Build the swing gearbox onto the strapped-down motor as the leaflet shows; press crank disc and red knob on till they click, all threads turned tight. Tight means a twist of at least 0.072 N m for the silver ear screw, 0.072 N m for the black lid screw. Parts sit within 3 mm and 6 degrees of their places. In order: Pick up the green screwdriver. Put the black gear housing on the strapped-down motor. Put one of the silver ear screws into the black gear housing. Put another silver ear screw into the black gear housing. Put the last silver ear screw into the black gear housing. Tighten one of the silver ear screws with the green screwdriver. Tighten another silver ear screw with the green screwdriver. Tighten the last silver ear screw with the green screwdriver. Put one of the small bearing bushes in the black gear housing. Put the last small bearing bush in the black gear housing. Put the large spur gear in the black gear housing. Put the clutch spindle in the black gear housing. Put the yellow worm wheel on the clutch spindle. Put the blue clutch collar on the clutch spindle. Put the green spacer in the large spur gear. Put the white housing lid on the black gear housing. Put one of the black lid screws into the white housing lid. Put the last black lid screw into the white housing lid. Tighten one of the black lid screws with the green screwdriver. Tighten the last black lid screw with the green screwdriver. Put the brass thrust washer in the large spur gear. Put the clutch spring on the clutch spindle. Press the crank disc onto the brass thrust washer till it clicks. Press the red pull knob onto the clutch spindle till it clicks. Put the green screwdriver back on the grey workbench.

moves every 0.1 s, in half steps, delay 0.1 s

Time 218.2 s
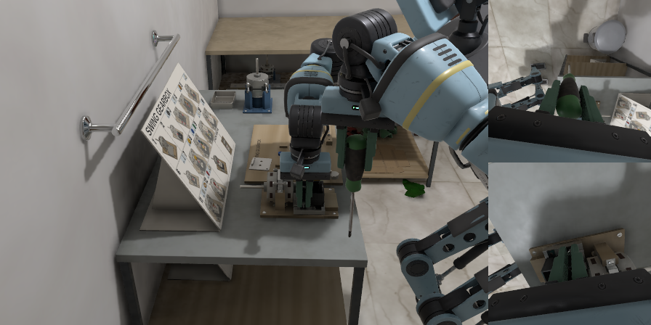C531 R531674486500600500400500509008e554611560 L543609424500600500404500529033e593589376

R500508500
R500508500
R502506499
hold
R500500500
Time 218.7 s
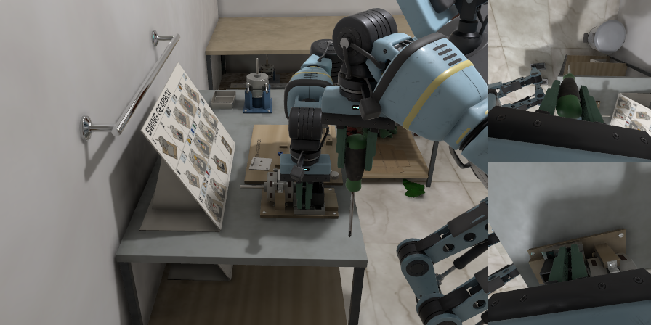C531 R531675486500600500400500509008e554611560 L543609424500600500404500529033e593589376

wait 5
R499500498500500500510
R500500497500500500507
R502498499
R501478502
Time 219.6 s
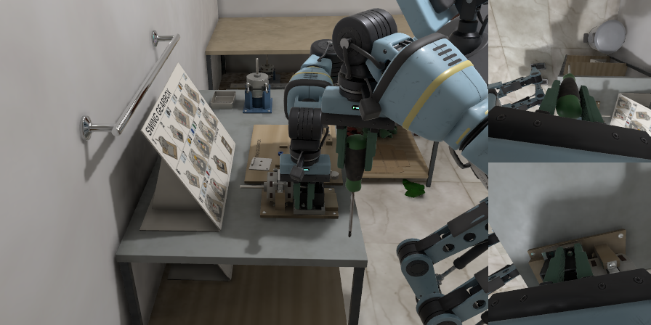C531 R531675486500600500400500509015e554611559 L543609424500600500404500529033e593589376

R500450503
R505430514
R509422530500500500503
R520442559
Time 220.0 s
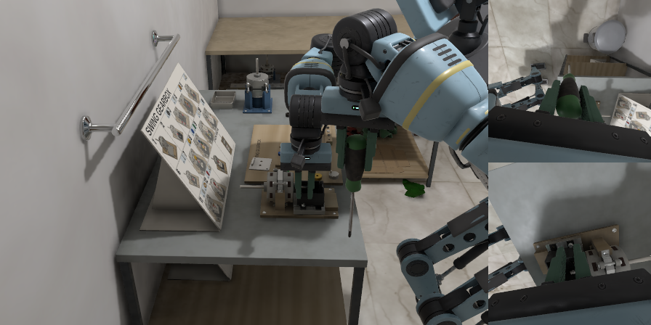C531 R532666487500600500400500509015e554607561 L543609424500600500404500529033e593589376

R528476585
R531496600
R532502605
R533502604
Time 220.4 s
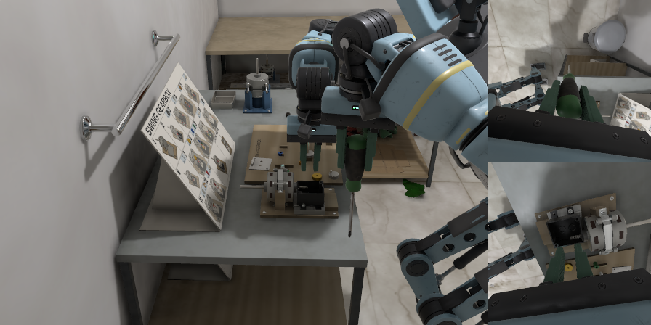C531 R536658500500600500400500509018e554602579 L543609424500600500404500529033e593589376

R535502602e524496598
R533502604e534496598
R533502604502502499500e540500599
R533502604e547504594
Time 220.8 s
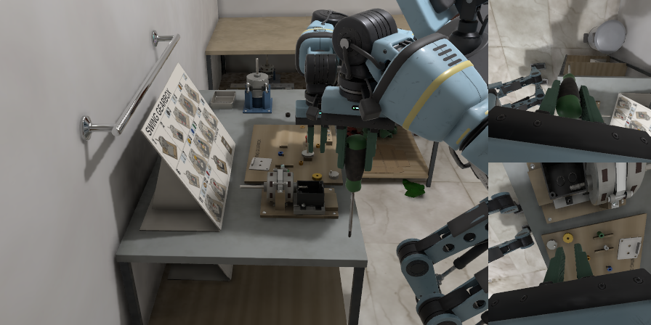C531 R544658525500600499400500509018e560602601 L543609424500600500404500529033e593589376

R532500602e555504596
R533500604e563510593
R532500602e570510590
R531502600e577508583
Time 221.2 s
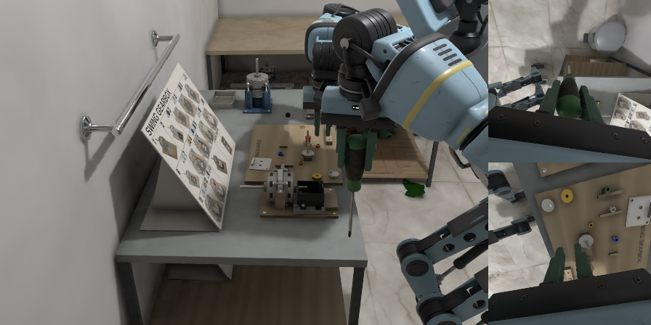C531 R551658548499600500400499510018e572603622 L543609424500600500404500529033e593589376

R531502600
R531506593502502499500
R529512583
R519530555
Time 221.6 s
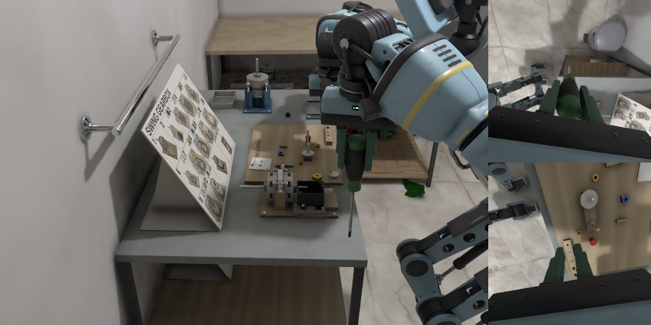C531 R557658567500600500401500510018e590606640 L543609424500600500404500529033e593590376

R508546529
R501552509
R500546503
R500530500e501504502
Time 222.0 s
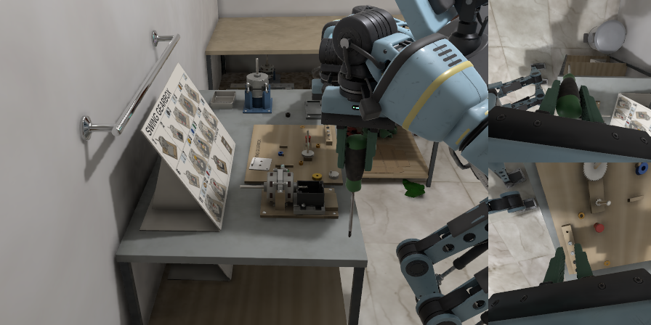C531 R560667577500600500401500511018e598611645 L543609424500600500404500529033e593590376

hold
hold
hold
hold
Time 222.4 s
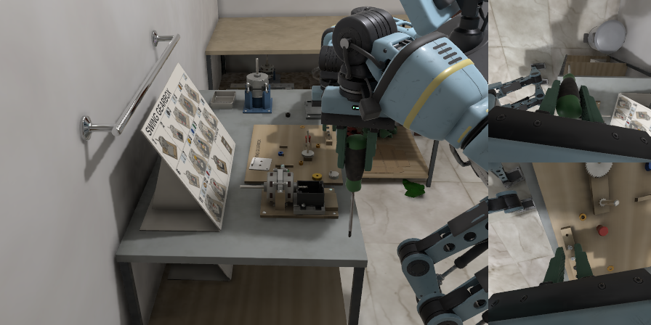C531 R561671577500600501401500511018e598611645 L543609424500600500404500529033e593588376

hold
R500512500e501514502 Le498506504
R500522500
R500524500
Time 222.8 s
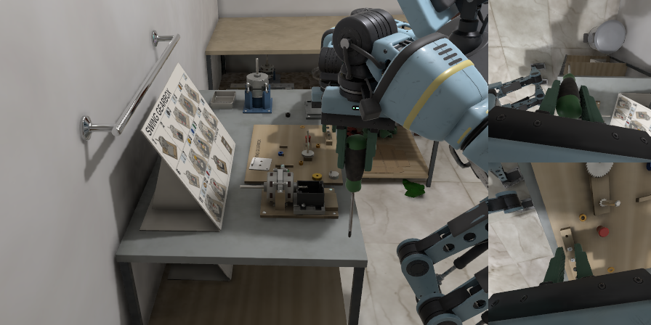C531 R560672577500600500401500511018e598613645 L543609424500600500404500529033e593589376

R498518501498500501500
R500514500
hold
hold
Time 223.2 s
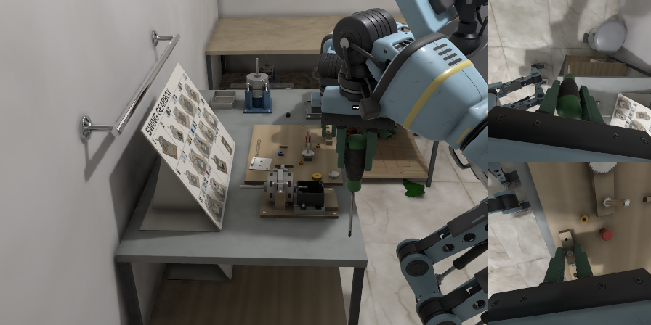C531 R560676577500600500401500511018e598615645 L543609424500600500404500529033e593589376

R500500500500500500482
hold
hold
hold
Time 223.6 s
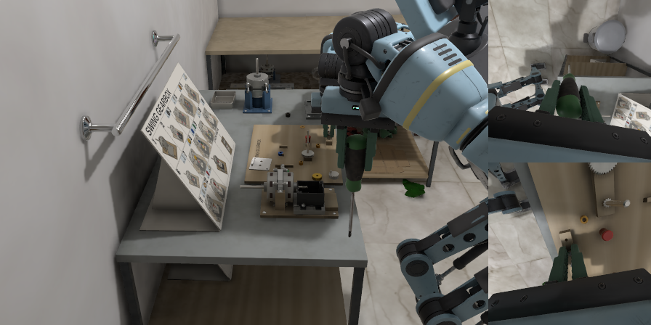C531 R560676577500600500401500511008e598615645 L543609424500600500404500529033e593589376

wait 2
R500474500
R500444500
R499418498
R499410491
